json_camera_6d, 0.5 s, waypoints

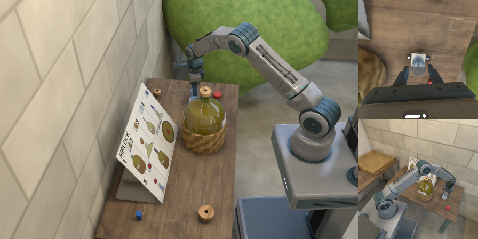R 74 -146 1798, 2 71 70, -2 -70 71, 50. Base. Camera 1952, -2 -72 -70
{"arm": {"position": [0.074, -0.146, 1.798], "rotation": [-1.000, 0.030, -0.002, -0.022, -0.702, 0.711], "gripper": 0.050}, "base": [0.000, 0.000, 0.000]}

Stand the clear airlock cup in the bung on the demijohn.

{"arm": {"position": [0.075, -0.137, 1.806], "rotation": [-1.000, 0.029, -0.002, -0.022, -0.704, 0.710], "gripper": 0.035}, "base": [0.000, 0.000, 0.000]}
